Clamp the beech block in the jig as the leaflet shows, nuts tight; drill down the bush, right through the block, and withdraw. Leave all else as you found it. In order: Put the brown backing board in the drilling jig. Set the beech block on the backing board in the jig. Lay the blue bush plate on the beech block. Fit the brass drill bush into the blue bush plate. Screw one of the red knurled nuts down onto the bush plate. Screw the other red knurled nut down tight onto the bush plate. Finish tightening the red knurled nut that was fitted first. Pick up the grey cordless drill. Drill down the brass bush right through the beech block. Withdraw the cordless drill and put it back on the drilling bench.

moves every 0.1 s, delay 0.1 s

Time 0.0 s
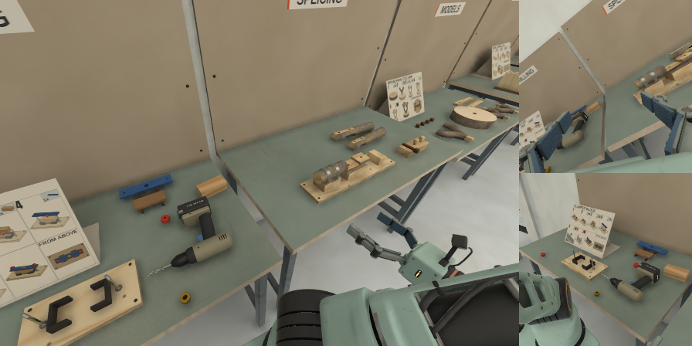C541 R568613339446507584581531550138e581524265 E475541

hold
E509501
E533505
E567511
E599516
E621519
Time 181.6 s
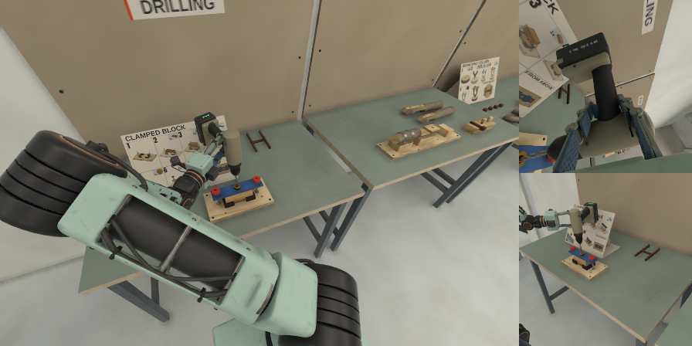C546 R465616405535501594508400499054e444541291 E479546

R501501499e498504500
R500499499e499502500
Re499500499
hold
hold
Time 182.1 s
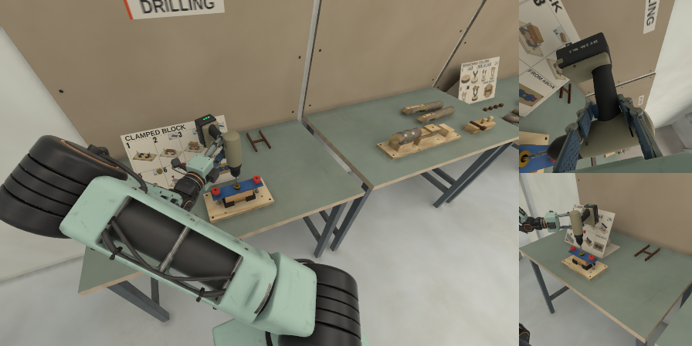C546 R465618405535501594508400499054e443542291 E479546

hold
hold
hold
R501498499
R501500499
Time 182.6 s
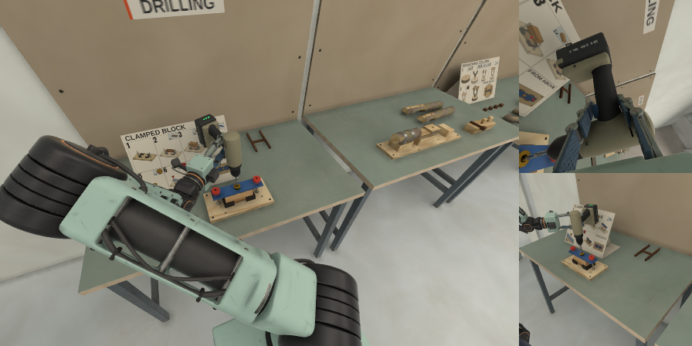C546 R465618405535501594508400499054e443543291 E479546

R500500499
R500500499501500500500
R501499499
R501500499
R500500498
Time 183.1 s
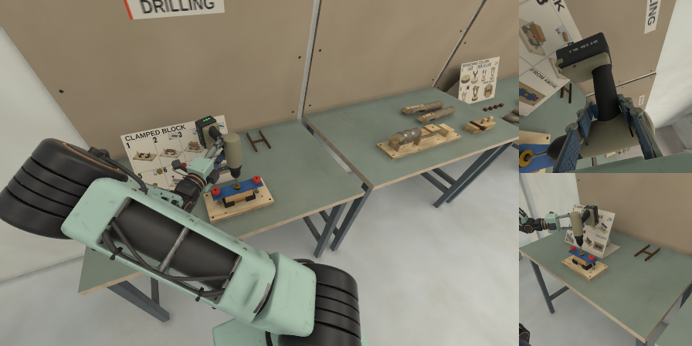C546 R465619405535501594508400499054e443544291 E479546

R500501498
hold
R501501498
hold
R501501497
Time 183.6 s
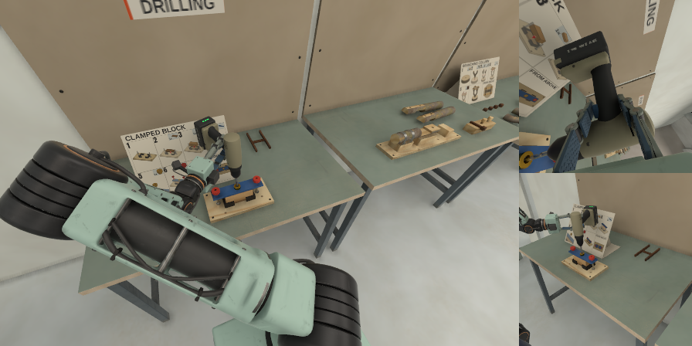C546 R465620405535500594508400497054e442545292 E479546

hold
R501501497
R501501497
hold
R502501497
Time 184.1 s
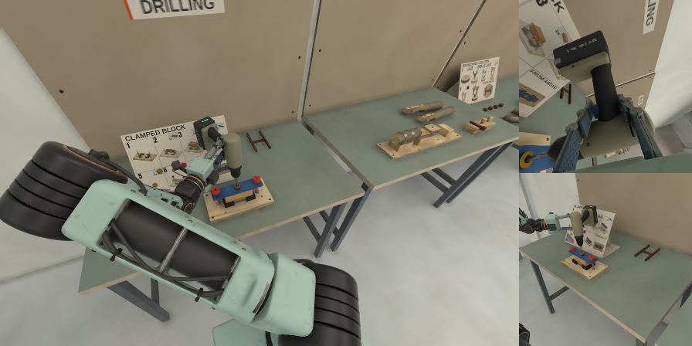C546 R464620405534500594508400497054e442545292 E479546

hold
R501501497
hold
hold
hold
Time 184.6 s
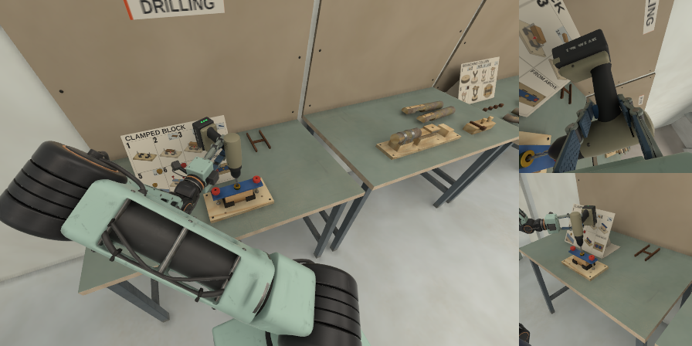C546 R464620405535500594508400497054e442545291 E479546

R502501497
hold
R501502497
hold
R502502497
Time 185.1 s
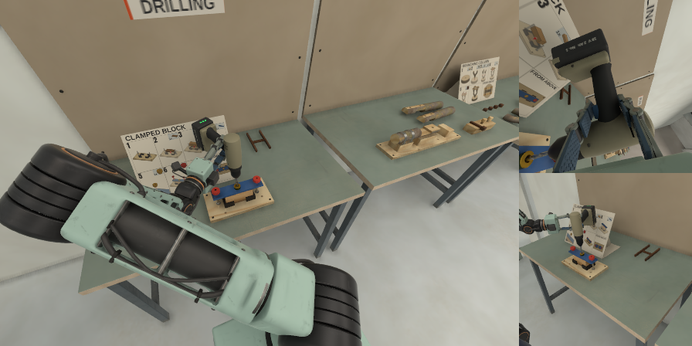C546 R464619404534499594508400496054e442545291 E479546

hold
hold
hold
R502502497
hold
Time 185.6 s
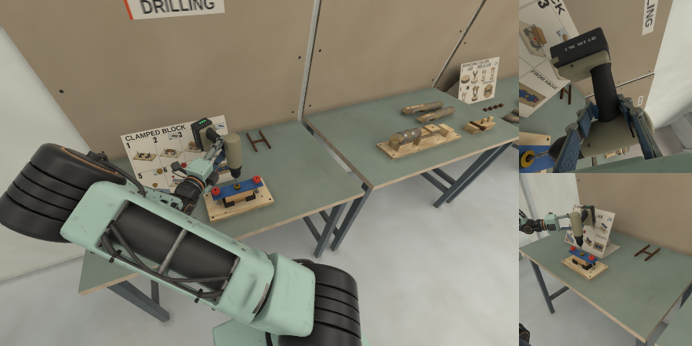C546 R464619404534499594508400496053e442545291 E479546

hold
hold
hold
hold
hold
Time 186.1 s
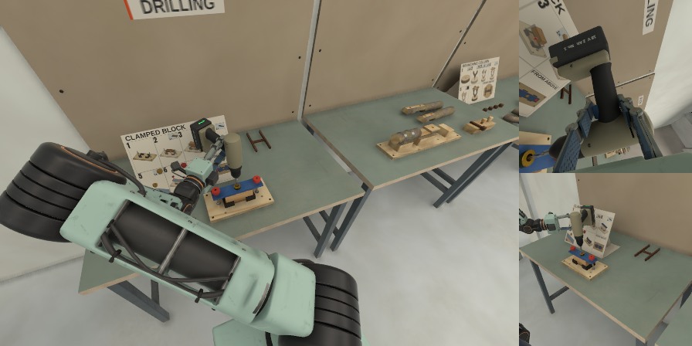C546 R464619404535500594508400497053e442545291 E479546

hold
hold
hold
hold
hold
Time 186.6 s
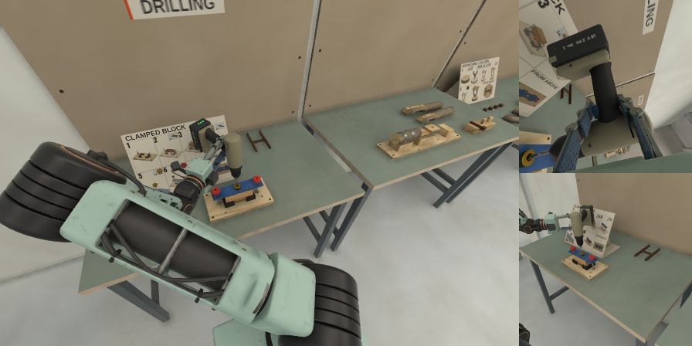C546 R464620404535501594508400497053e442544291 E479546

R501502497
R501503497500500499500
R502503498
R503504498500501500500
R502504497
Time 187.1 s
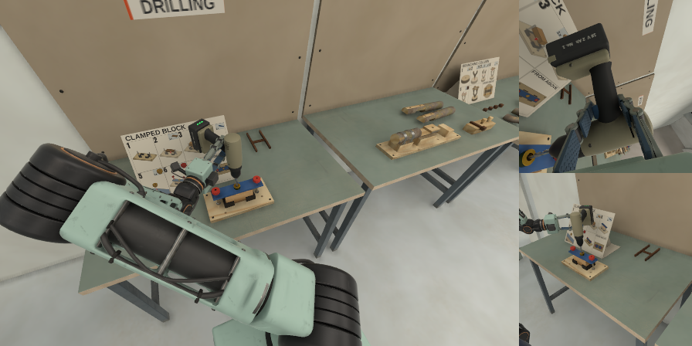C546 R464620404534499594508400496053e442545291 E479546

R501504497
R501505498
R501505498500500500500
hold
hold
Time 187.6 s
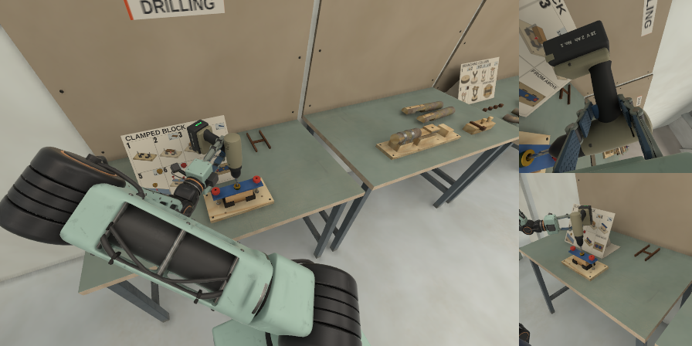C546 R464620404534498594506400496054e441546291 E479546

R502505498
R502505497
hold
hold
hold
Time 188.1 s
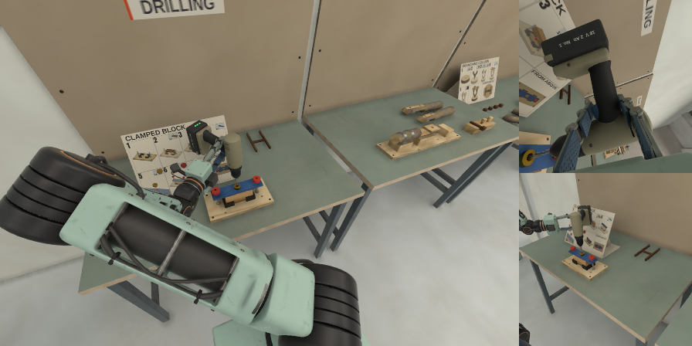C546 R464620403534498594507400496054e441546291 E479546

hold
R503505497
R502505497
hold
hold
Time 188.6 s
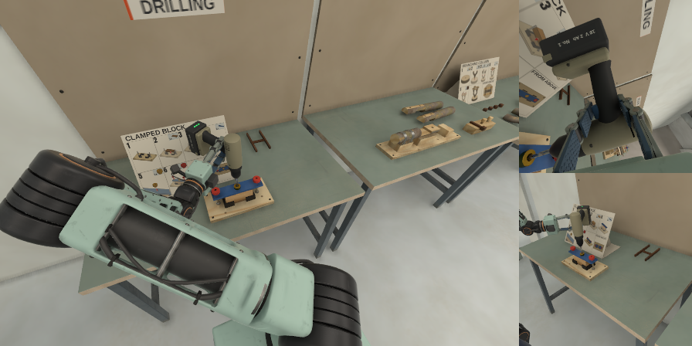C546 R463620403534497594507400494053e441547291 E479546

hold
R502505498499501501500
hold
hold
hold
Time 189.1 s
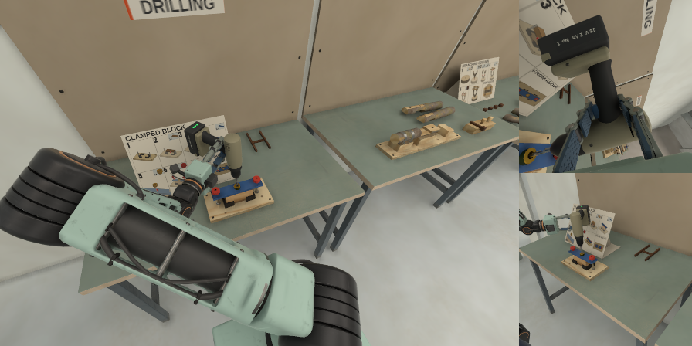C546 R463620403535498594507400496053e441546291 E479546

R503504499
hold
hold
hold
hold
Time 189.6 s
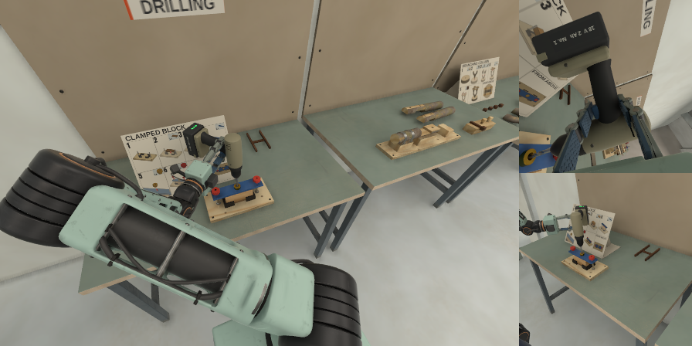C546 R463620403534498594507400495053e441546291 E479546

hold
hold
hold
hold
hold
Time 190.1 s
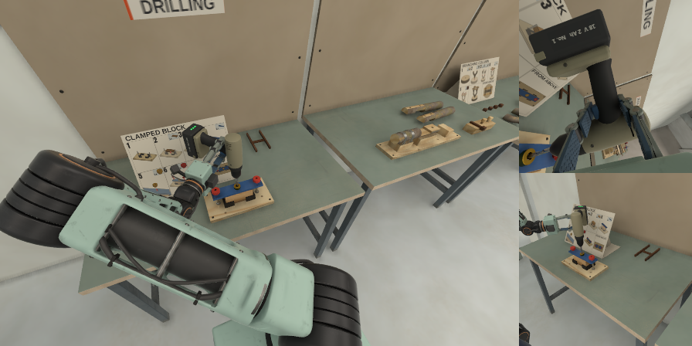C546 R464620403534497594507400495054e441547291 E479546

R501505498
hold
hold
hold
R502504498
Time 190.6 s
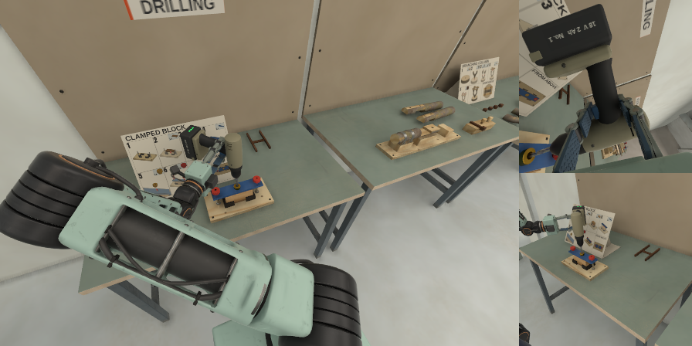C546 R463620403534497594506400495054e441547291 E479546

hold
hold
hold
R502504499
R501504498
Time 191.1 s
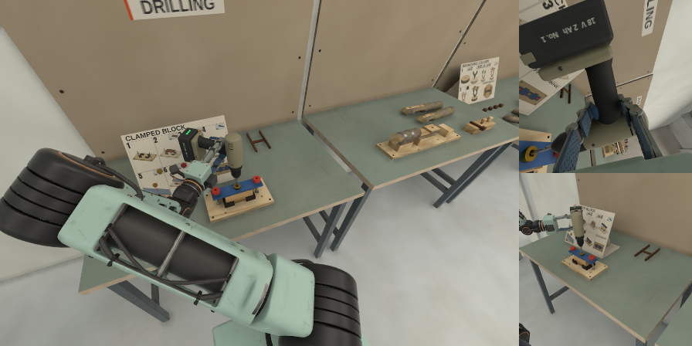C546 R463620402535499594507400496053e441546291 E479546

R501504498500501501500
hold
hold
R502504499
R502504498
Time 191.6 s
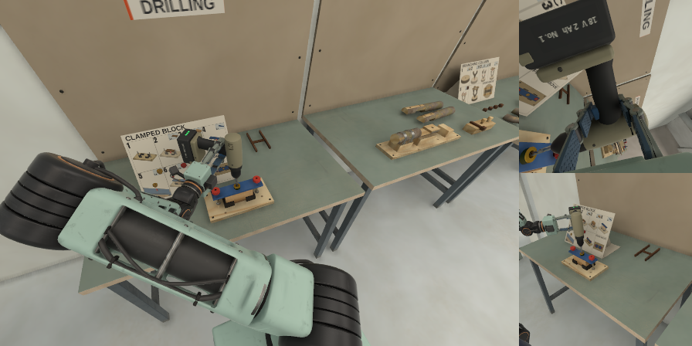C546 R463620402534496594505400494054e440548290 E479546

hold
R501505499
R501505499500500502500
R501506498502500501500
R501507499
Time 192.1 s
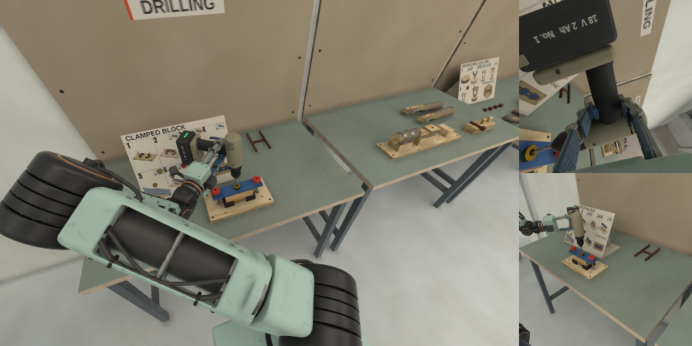C546 R463620402535497594506400495053e441547290 E479546

R502508499500501501500
R503508499500501501500
R502508499501500501500
R502509499501500501500
R502510499501500501500
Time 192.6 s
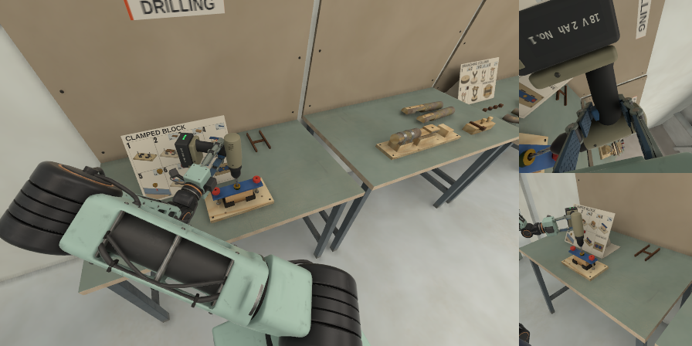C546 R462621401535491593504401489053e439551290 E479546

R503511498501501501500
R503511498500501501500
R503512499500500501500
R503512499500500501500
R503513499499501501500
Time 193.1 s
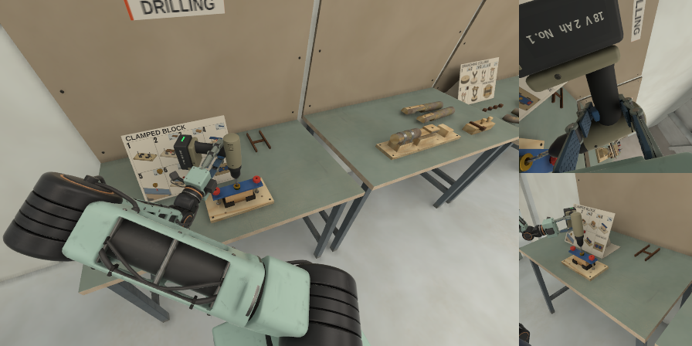C546 R462621401534486593502401484053e437555290 E479546

R503514499500501500500
hold
hold
hold
hold
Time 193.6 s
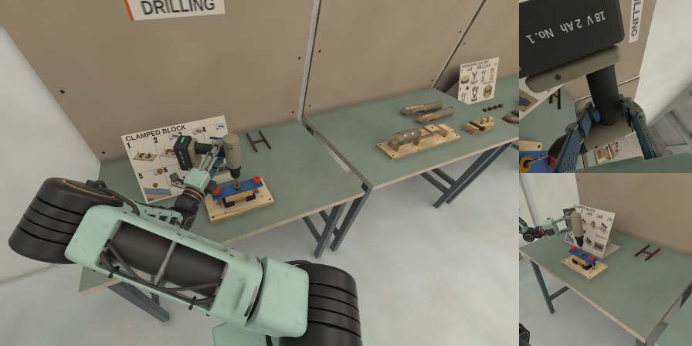C546 R462621401534483593501402482054e436557291 E479546

hold
hold
hold
hold
hold
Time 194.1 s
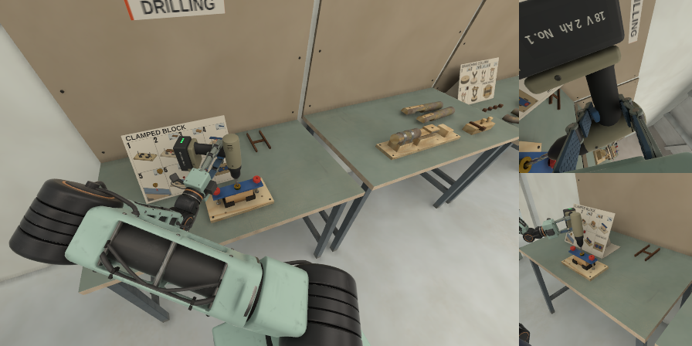C546 R462621401534484593502402482053e436557291 E479546

R504513499
hold
hold
hold
hold
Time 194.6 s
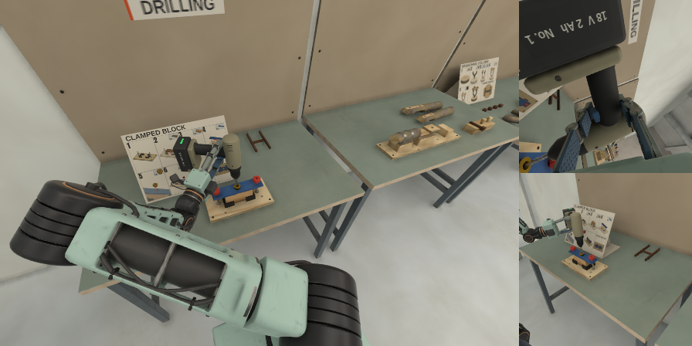C546 R462621401533482593501402480053e436559290 E479546

hold
hold
hold
hold
hold
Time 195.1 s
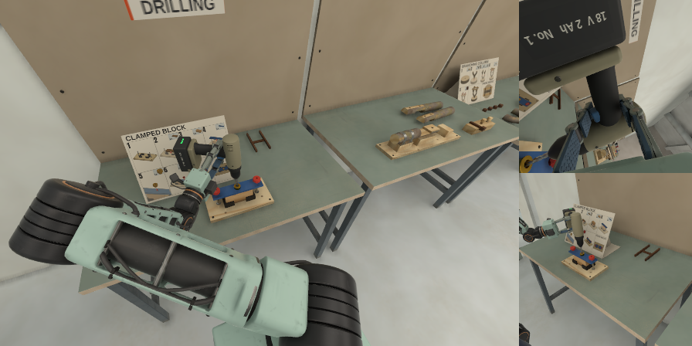C546 R462621401534484593502402482053e436557291 E479546

hold
R505513499495501503500
hold
R504513499
hold
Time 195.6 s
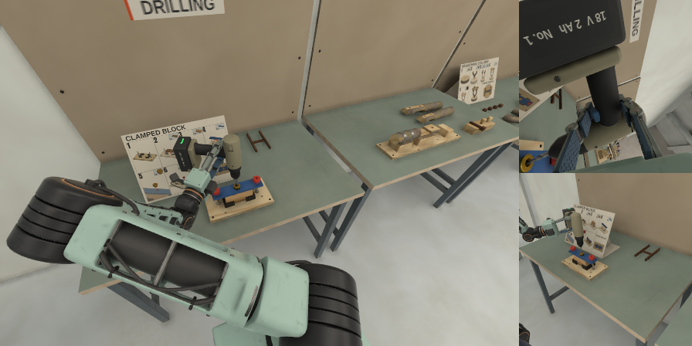C546 R462621401534484593502402483053e436557291 E479546

R503514500
hold
R504513500497501502500
hold
R506513499
